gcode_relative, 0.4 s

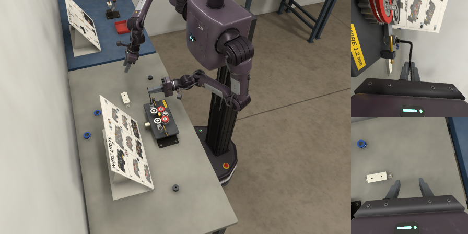R 402 -354 120, 43 -11 -90, -25 -97 0, 51. L 355 -97 126, 97 -24 -9, 9 -2 100, 5. Base. Camera 730 930 1224, -29 -56 -77, -89 46 0

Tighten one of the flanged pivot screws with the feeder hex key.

T2 G91 G1 X-5.2 Y2.2 Z0.0 A0.0 B-0.3 C-5.1 S0.0
